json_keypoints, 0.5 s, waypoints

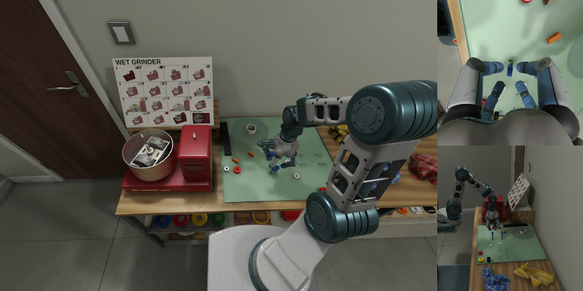R 445 -89 114, -1 0 -100, 80 -61 -1, 42, tips 0 -31 158, 30 0 157, 0 30 157, -31 0 157. Base. Camera 15 162 775, 62 0 -79, -1 -100 0
{"arm": {"points": [445.6, -89.0, 233.5, 420.2, -69.9, 113.7, 469.3, -107.2, 113.3], "thumb": [0.0, -30.6, 157.7], "index": [30.4, 0.0, 157.4], "middle": [0.0, 30.1, 157.2], "ring": [-30.6, 0.0, 157.2]}, "base": [0.0, 0.0, 0.000]}

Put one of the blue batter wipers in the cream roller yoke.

{"arm": {"points": [444.8, -100.4, 225.5, 421.3, -80.3, 105.5, 468.1, -120.7, 105.5], "thumb": [0.0, -30.8, 157.0], "index": [30.7, 0.0, 157.5], "middle": [0.0, 29.9, 156.6], "ring": [-30.9, 0.0, 157.3]}, "base": [0.3, 0.0, 0.001]}
